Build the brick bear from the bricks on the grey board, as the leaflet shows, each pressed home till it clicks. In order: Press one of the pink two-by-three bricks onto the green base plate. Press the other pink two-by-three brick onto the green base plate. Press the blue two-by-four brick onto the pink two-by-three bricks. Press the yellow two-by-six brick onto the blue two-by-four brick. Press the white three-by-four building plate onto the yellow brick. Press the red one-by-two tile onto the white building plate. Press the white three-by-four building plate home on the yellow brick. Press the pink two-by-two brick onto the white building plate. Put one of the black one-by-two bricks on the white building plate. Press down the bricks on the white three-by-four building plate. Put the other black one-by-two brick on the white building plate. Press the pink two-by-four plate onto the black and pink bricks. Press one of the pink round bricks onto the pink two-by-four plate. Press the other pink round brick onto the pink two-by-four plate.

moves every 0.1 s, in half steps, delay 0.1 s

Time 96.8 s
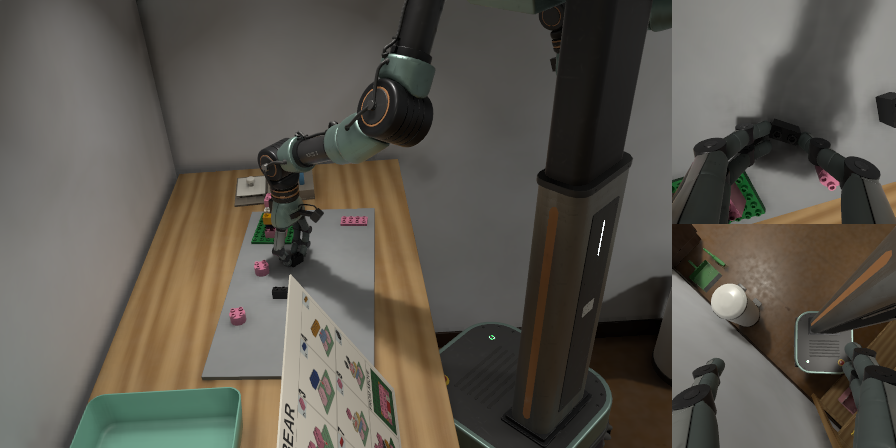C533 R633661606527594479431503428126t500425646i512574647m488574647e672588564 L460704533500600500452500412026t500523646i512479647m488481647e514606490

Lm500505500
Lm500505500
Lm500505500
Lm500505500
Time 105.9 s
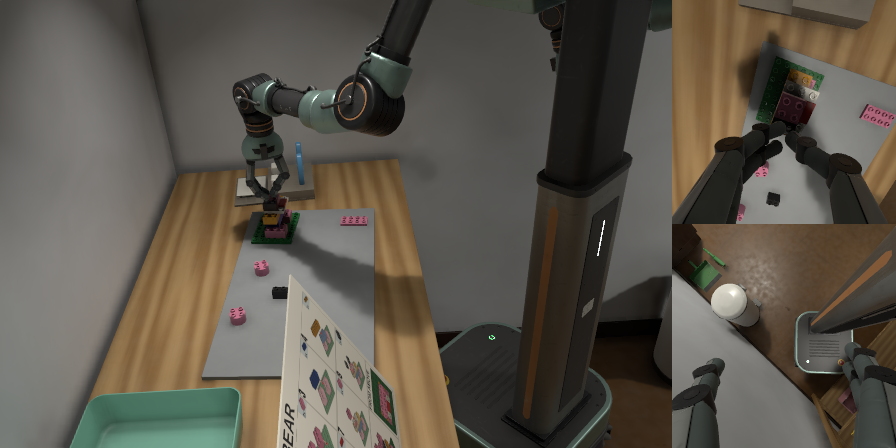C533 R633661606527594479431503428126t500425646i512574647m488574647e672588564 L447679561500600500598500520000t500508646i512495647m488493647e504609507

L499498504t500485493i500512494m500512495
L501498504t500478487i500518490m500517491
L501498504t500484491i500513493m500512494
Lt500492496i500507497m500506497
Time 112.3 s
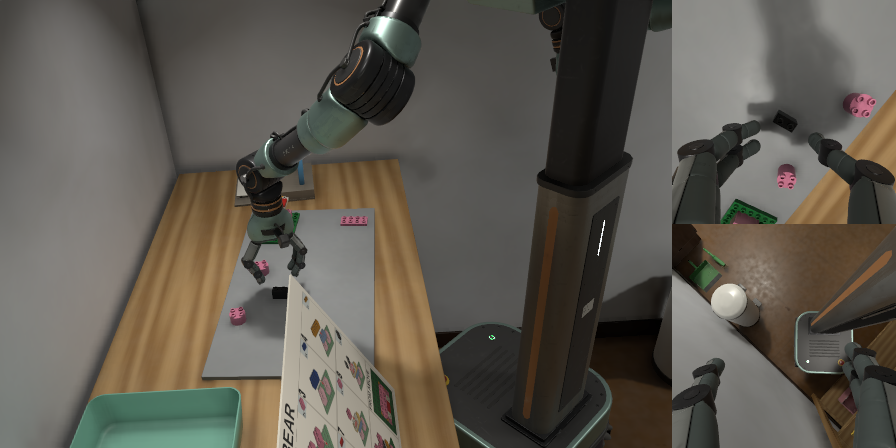C533 R633661606527594479431503428126t500425646i512574647m488574647e672588564 L454694505501600500405500469052t500535645i512467646m488467646e505585471

L501498502500528502500
L501498502500514502500
L500498500
hold
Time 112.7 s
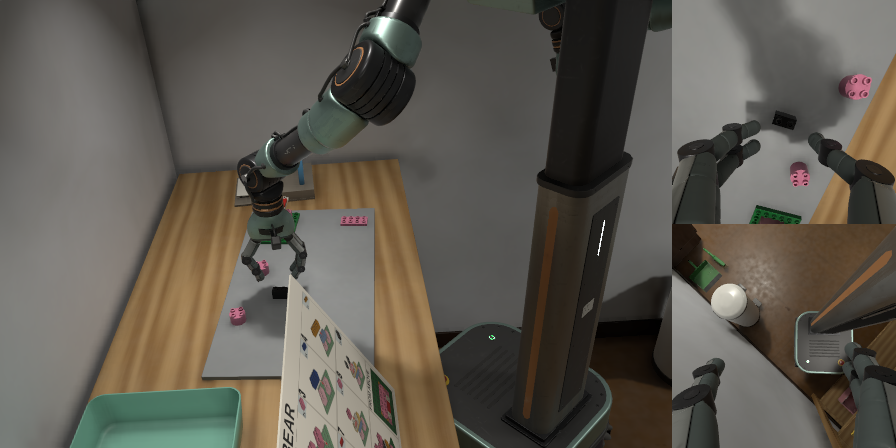C533 R633661606527594479431503428126t500425646i512574647m488574647e672588564 L454694505500600500402500482052t500535645i512467646m488467646e505586471

hold
L501512502t500496500i500504500m500504500
L501526502
L501532502t500495500i500504500m500504500
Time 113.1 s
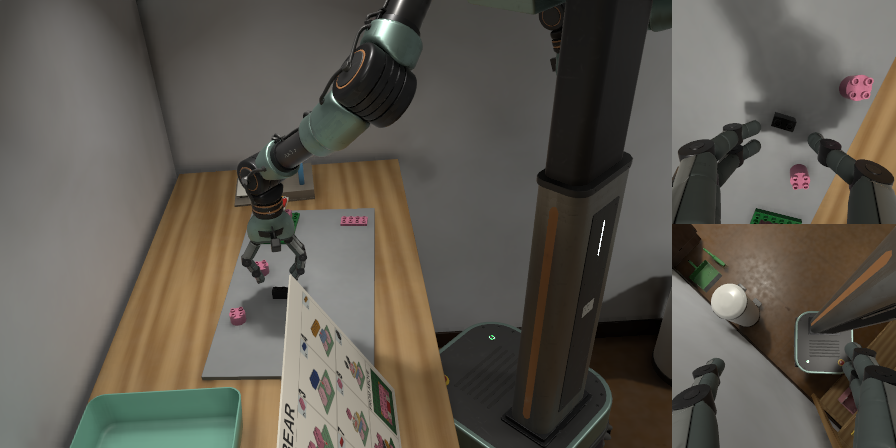C533 R633661606527594479431503428126t500425646i512574647m488574647e672588564 L454697505500600500402500482047t500533645i512469646m488469646e506588473

L500534500t500496500i500504500m500504500
L500528500500500500500i500502500m500502500
L501520502t500489498i500508499m500508499
Lt500497500i500502500m500502500
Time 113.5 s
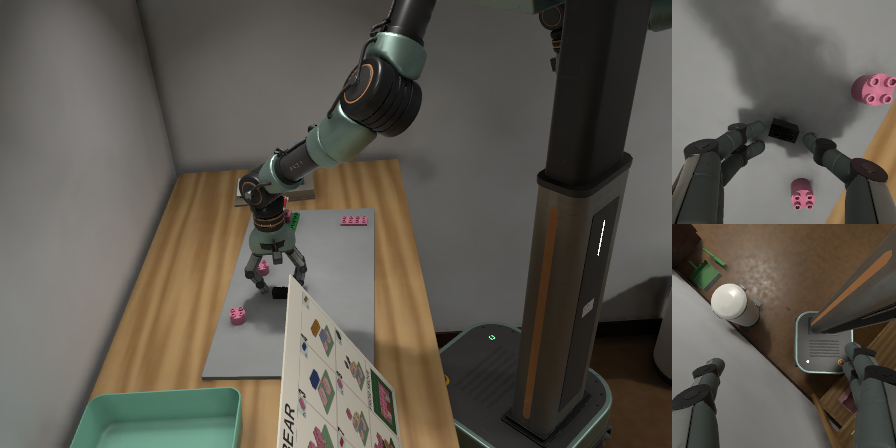C533 R633661606527594479431503428126t500425646i512574647m488574647e673588564 L454704505500600500402500482033t500525644i512474646m488474646e508594477

Lt500491498i500507499m500507499
Lt500504501i500498501m500498501
L502498500
Li500496501
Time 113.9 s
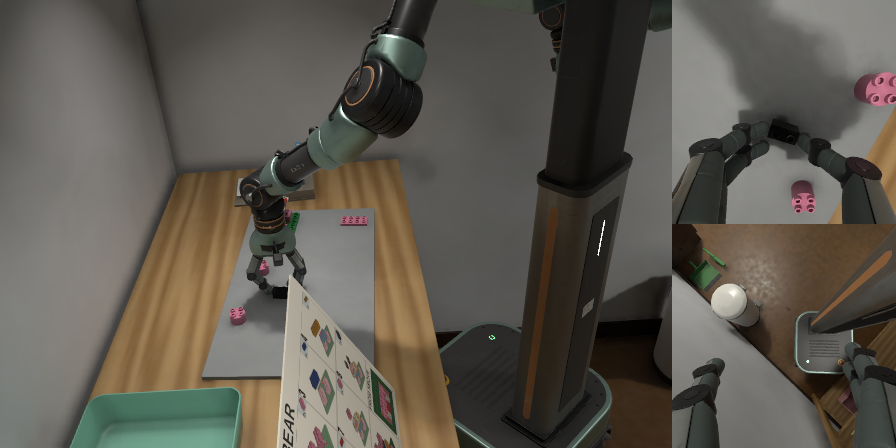C533 R633661606527594479431503428126t500425646i512574647m488574647e672588564 L454704505500600500402500482035t500527645i512474647m488474647e508594477

Lt500497501i500504500m500504500
hold
L500498500t500495500i500505500m500505500
Lt500495500i500505500m500505500
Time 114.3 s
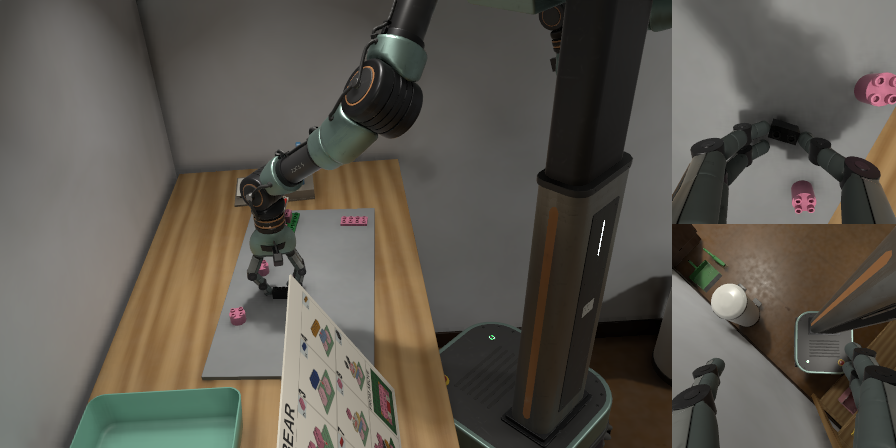C533 R633661606527594479431503428126t500425646i512574647m488574647e672588564 L454704505500600500402500482028t500523646i512478647m488478646e508594477

Lt500499500i500501500m500505500
Lm500505500
Lm500505500
Lm500505500
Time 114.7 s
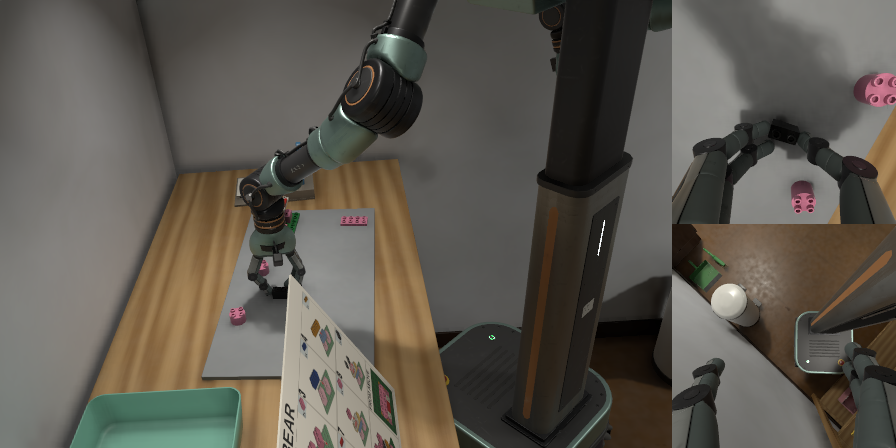C533 R633661606527594479431503428126t500425646i512574647m488574647e672588564 L454704505500600500402500482025t500523646i512477647m488484647e508594477

Lm500505500
Lm500505500
Lm500505500
Lm500505500
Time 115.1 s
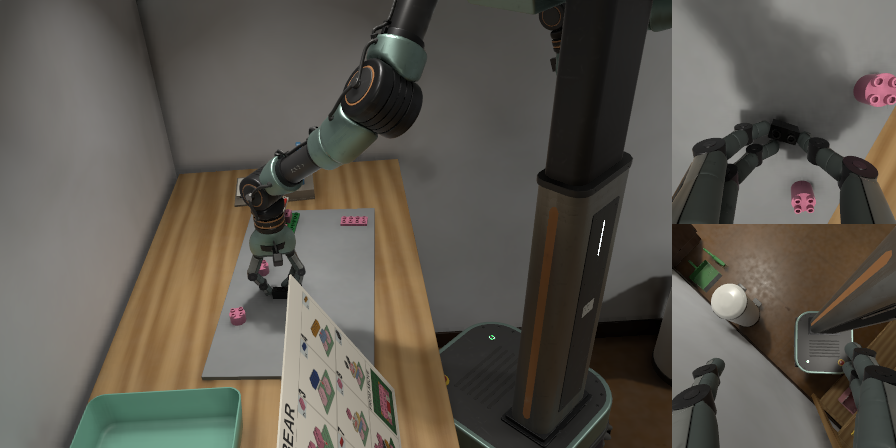C533 R633661606527594479431503428126t500425646i512574647m488574647e672588564 L454704505500600500402500482022t500523646i512477647m488489647e508594477

Lm500505500
Lm500505500
Lt500495499i500504499m500502499
Lt500489496i500509497m500505497
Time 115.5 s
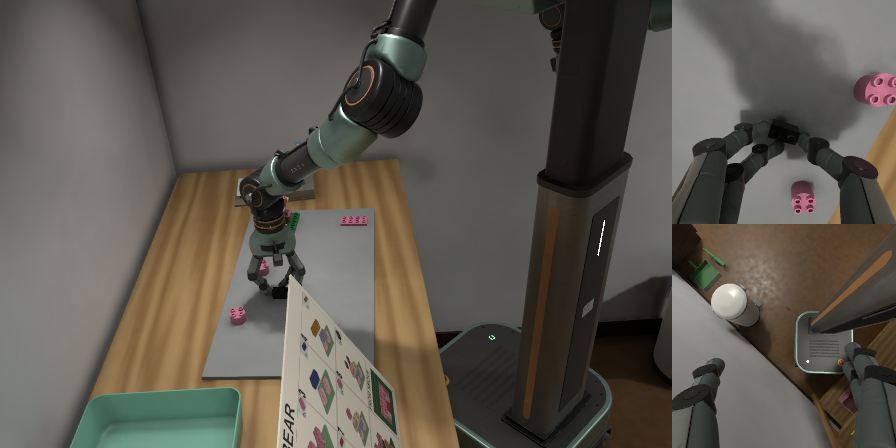C533 R633661606527594479431503428126t500425646i512574647m488574647e672588564 L454704505500600500402500482019t500523646i512477647m488494647e508594477

Lt500483494i500513496m500509495
Lt500484494i500515496
Li500516495m500506497
Lt500487495i500518494
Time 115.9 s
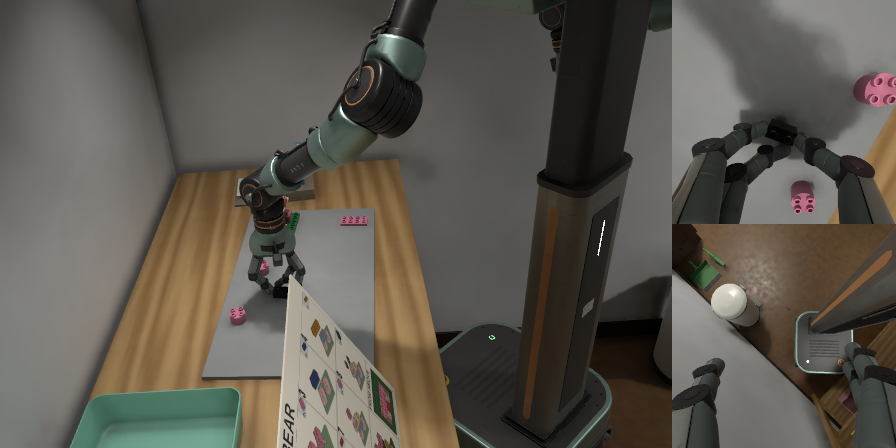C533 R633661606527594479431503428126t500425646i512574647m488574647e672588564 L454704505500600500402500482012t500518645i512476647m488502642e508594477

Li500519493
L502492500
L501482502
L499462504
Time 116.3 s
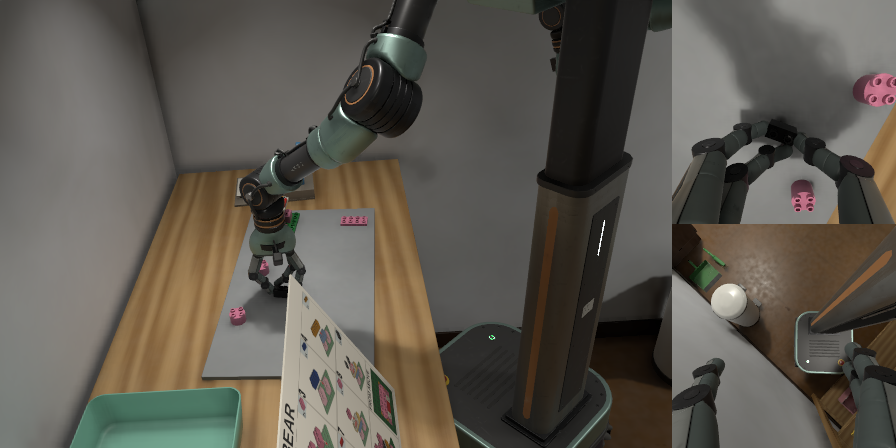C533 R633661606527594479431503428126t500425646i512574647m488574647e672588564 L454702505500600500402500482011t500518645i512476647m488502642e508593476

L499444512
L499430537
L497428567
L494434596
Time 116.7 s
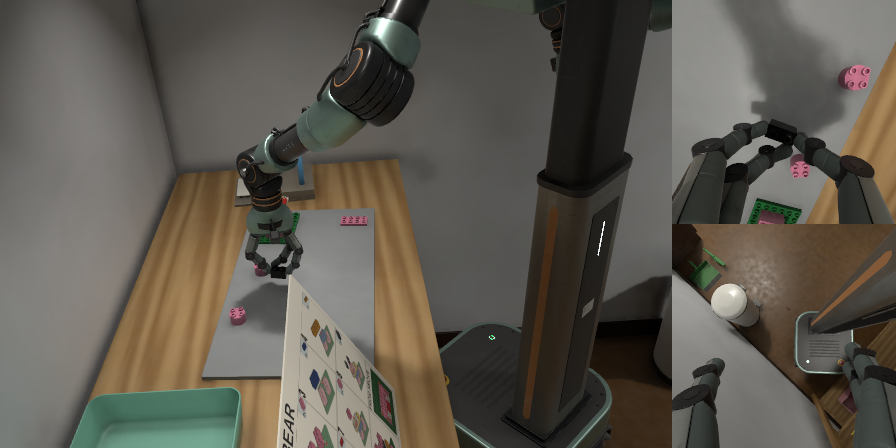C533 R633661606527594479431503428126t500425646i512574647m488574647e672588564 L453689512500600500402500482011t500518645i512476647m488502642e503584471

L492446612
L492458620500502498500
L491466624
L491476624500502500500
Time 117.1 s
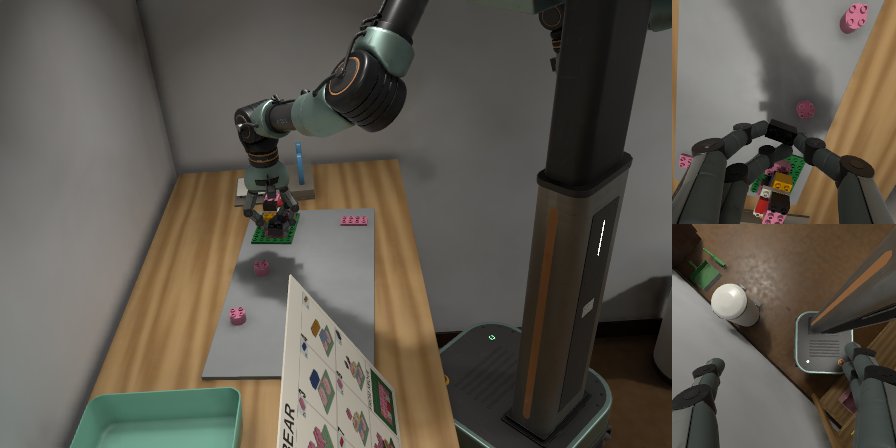C533 R633661606527594479431503428126t500425646i512574647m488574647e672588564 L451680536501600500401500483011t500518645i512476647m488502642e503595482

L491480626
L491486624
L491490624
L494498606500502500500
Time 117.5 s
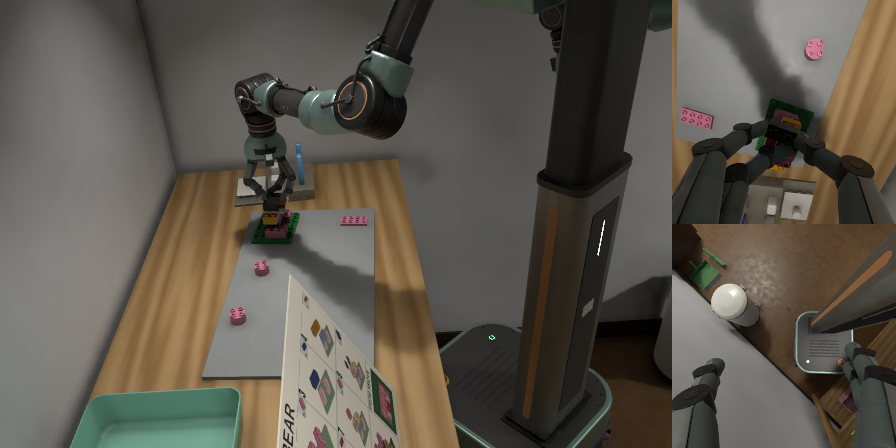C533 R633661606527594479431503428126t500425646i512574647m488574647e672588564 L448677565501600500401500483011t500518645i512476647m488502642e505610507

L496504581
L496508555
L498510532
L501508513
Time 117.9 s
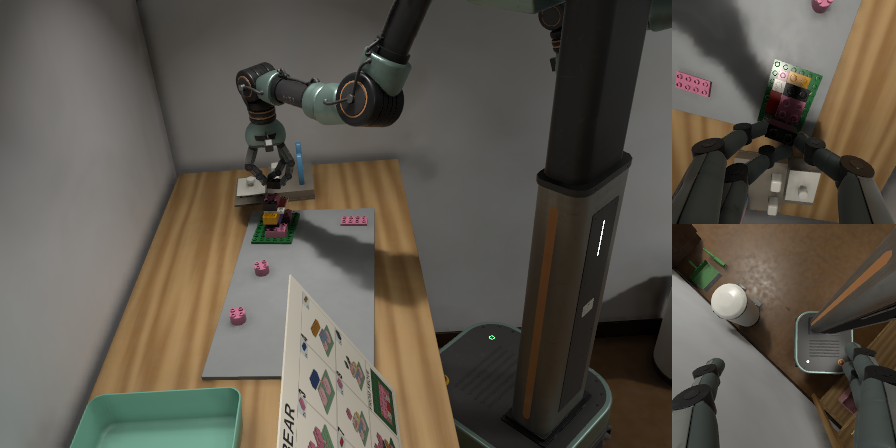C533 R633661606527594478431503428126t500425646i512574647m488574647e672588564 L448679576501600500401501484011t500518645i512476647m488502642e505612522

L501502502
hold
hold
hold
Lt500488496i500520493m500501500
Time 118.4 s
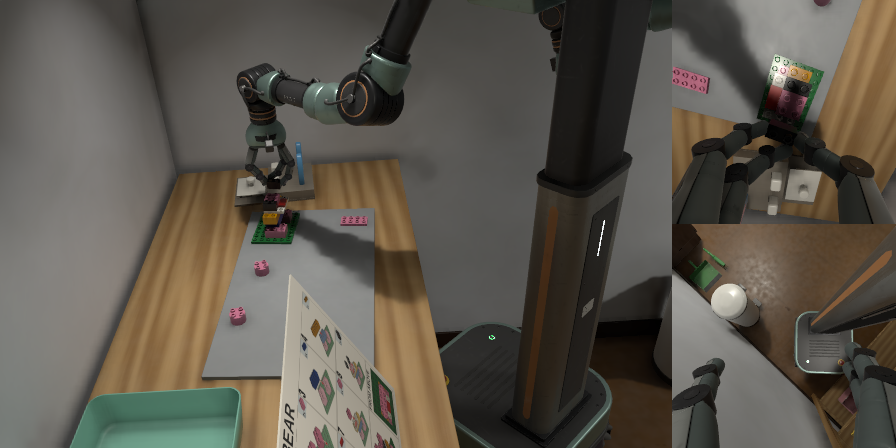C533 R633661606527594478431503428126t500425646i512574647m488574647e672588564 L448679576500600500401500484011t500518645i512476647m488502642e505612523

hold
hold
L499500498500494500500
L497504497500490500500
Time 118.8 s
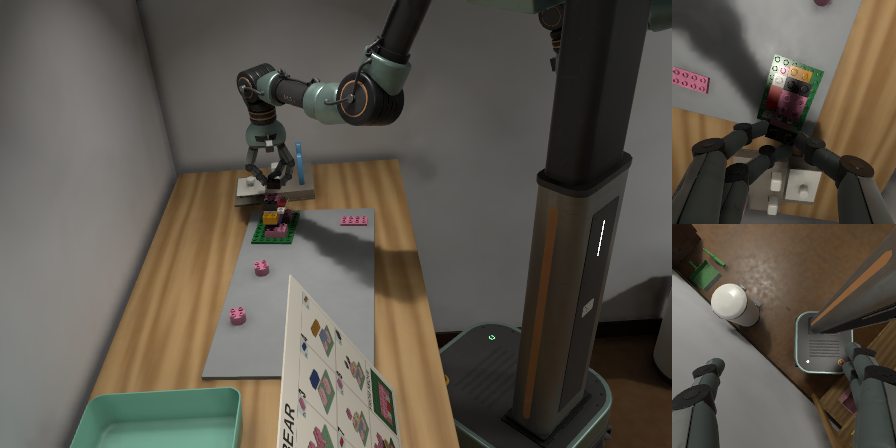C533 R633661606527594478431503428126t500425646i512574647m488574647e672588564 L447679576500600500402500483011t500518645i512477647m488503642e505612522

L497508497500492500500
L500510498
L502514499
L502518499
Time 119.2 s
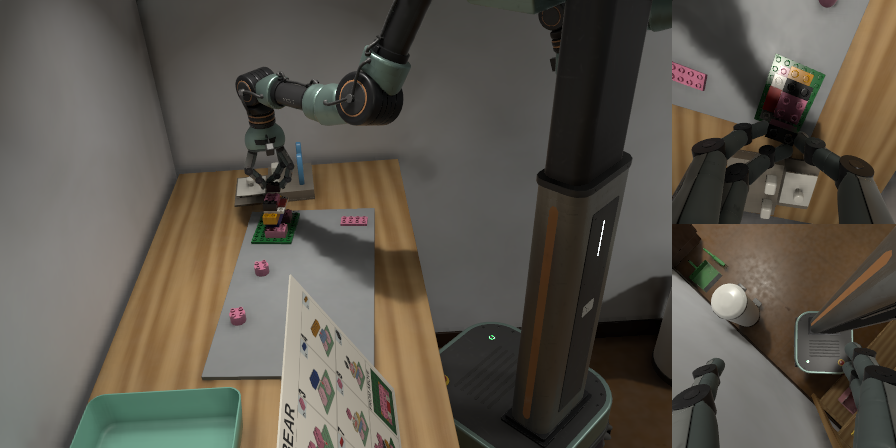C533 R633661606527594478431503428126t500425646i512574647m488574647e672588564 L447682576501600500402501479011t500518645i512477647m488503642e505612523

L500516498
L500508498
L500506498
L502506499
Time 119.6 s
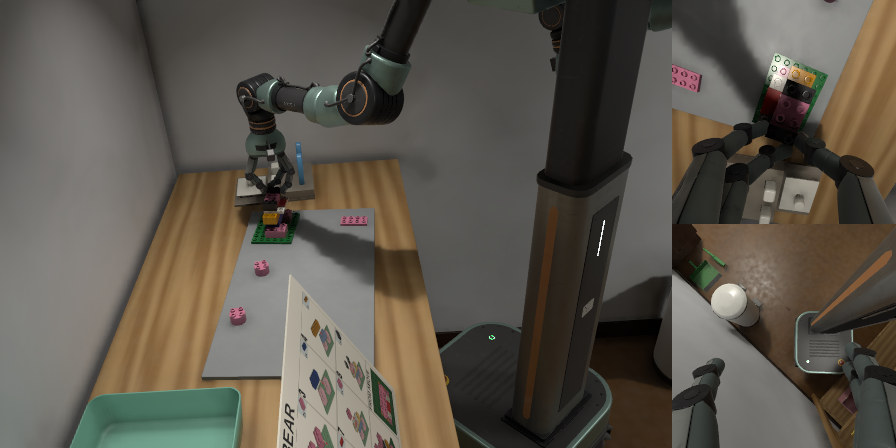C533 R633661606527594478431503428126t500425646i512574647m488574647e673588564 L447685575501600500402501479011t500518645i512477647m488503642e505613524

L502508500
L500508500
hold
hold
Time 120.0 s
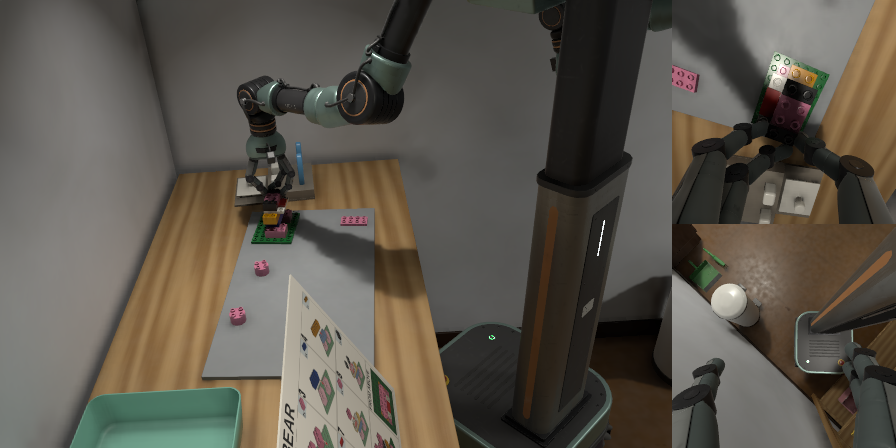C533 R634661606527594479431503428126t500425646i512574647m488574647e672588564 L447686575501600500402501479011t500518645i512477647m488503642e505612524

hold
L502508499
L502512499
L502514499
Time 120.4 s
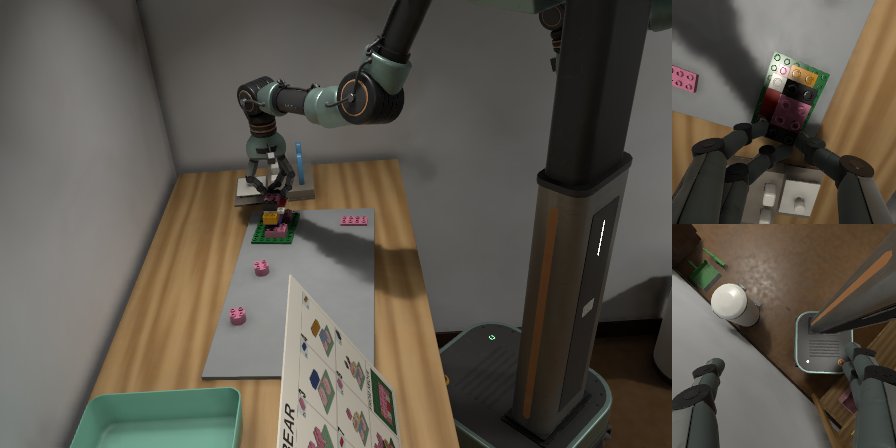C533 R634661606527594478431503428126t500425646i512574647m488574647e672588564 L447686575500600500402500479011t500518645i512477647m488503642e505613524

L502516499
Li500518494
hold
L502510499
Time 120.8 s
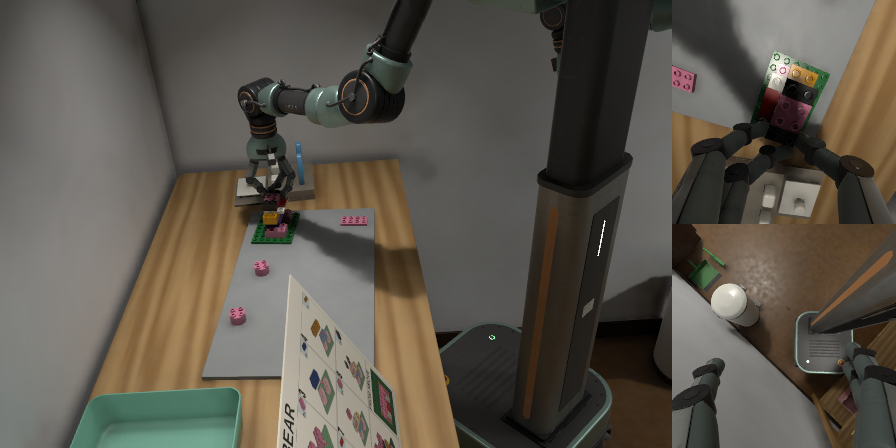C533 R634661606527594479431503428126t500425646i512574647m488574647e672588564 L447687575500600500402500479011t500518645i512477646m488503642e505612525

L502508499
L502508499
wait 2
L502506499t500494498i500510498
L502504499t500499500i500501500
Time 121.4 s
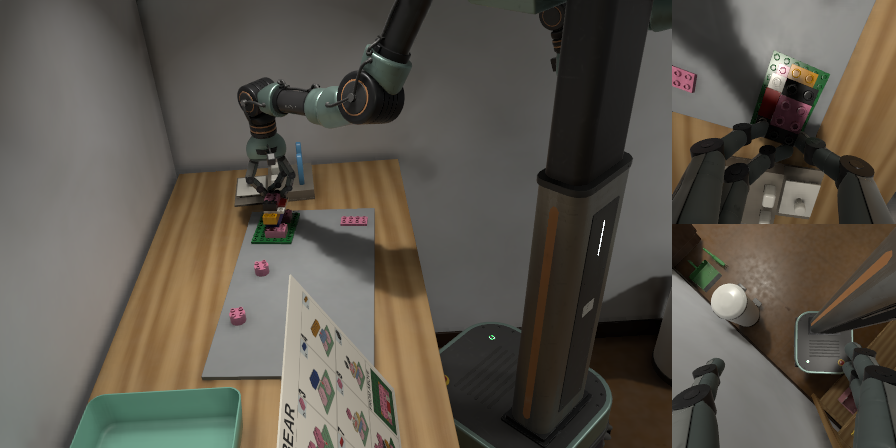C533 R634661606527594479431503428126t500425646i512574647m488574647e672588564 L447687575500600500402500479011t500519645i512477646m488503642e505613525

L502502499t500501500i500499500m500498500
L502498499t500502500i500497500m500497500
L502492499t500504500i500496500m500495501
L500482498t500508500i500492500m500485502
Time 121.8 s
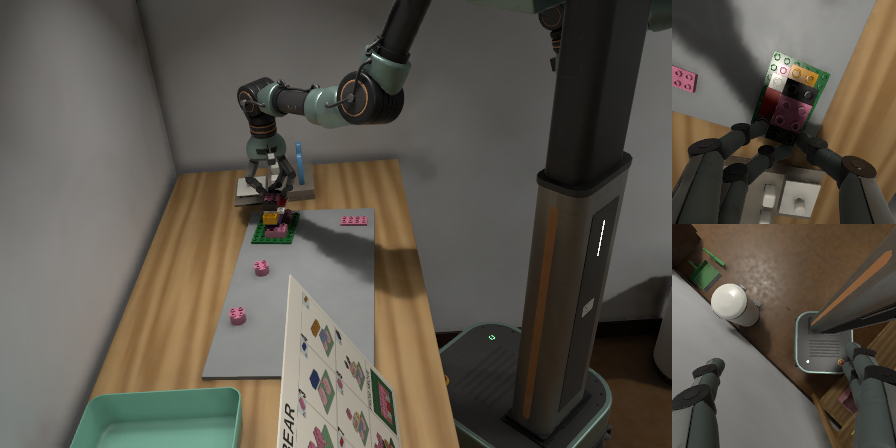C533 R633661606527594478431503428126t500425646i512574647m488574647e672588564 L447686575501600500402501479017t500522645i512474646m488500642e505613524

L500466498t500514500i500489501m500474504
L502458499t500509500i500493500m500474503
L502472500t500504500i500498500m500481502
L502490500i500503500m500489501
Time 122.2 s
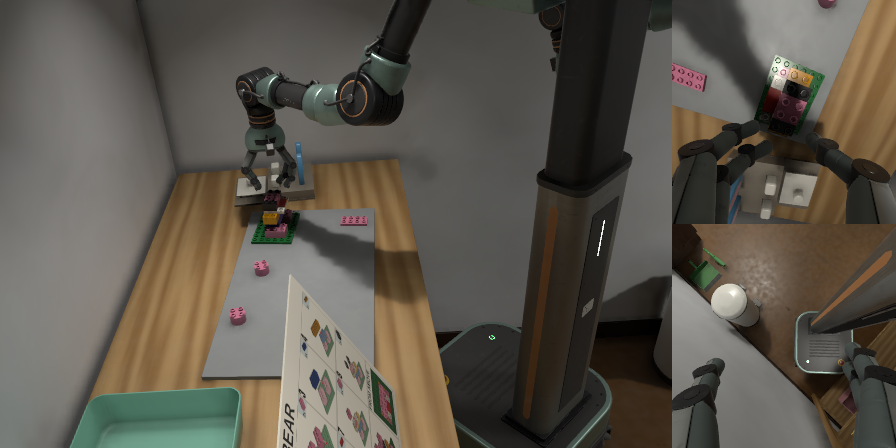C533 R633661606527594478431503428126t500425646i512574647m488574647e673588564 L447680575500600500402500479045t500533645i512465647m488475646e505612522

hold
Li500503500
Li500501500
Lt500506502i500495502m500493502
Lt500517504i500480504m500479504
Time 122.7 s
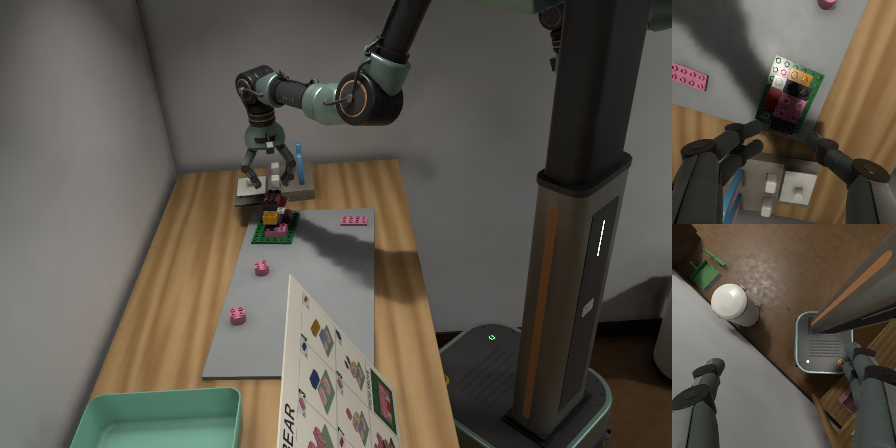C533 R633661606527594478431503428126t500425646i512574647m488574647e673588564 L447680575501600500402501479048t500533646i512468647m488468647e505612522

Lt500534502i500471502m500468502
Lt500534499i500464498m500468499
Lt500527496m500475496
hold
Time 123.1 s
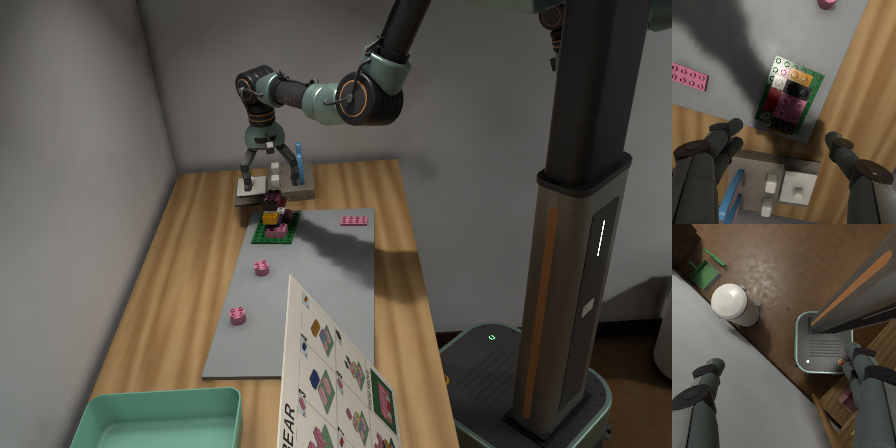C533 R633661606527594478431503428126t500425646i512574647m488574647e672588564 L447680575501600500402501479113t500566648i512435649m488436649e505612522

Lt500507498i500495498m500493498
hold
L502496499500498502500t500496500i500503500m500504500
L509486498500494502500t500487500i500511500m500512500
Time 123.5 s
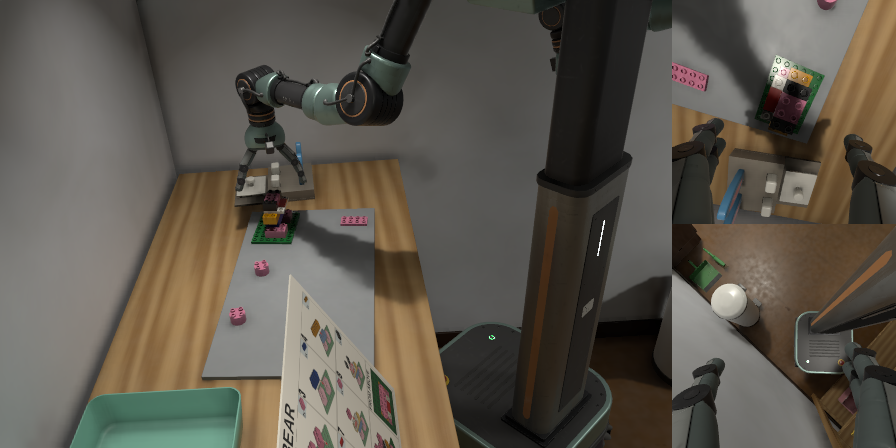C533 R633661606527594478431503428126t500425646i512574647m488574647e672588564 L447680575500600500402500479126t500576645i512427647m488427647e505612522

L519476499500486500500i500511500
L542478496500468500500t500490499i500510499m500510499
L566492492500452500500t500493499i500510499m500511499
L587512489500436500500t500494500i500511500m500511500
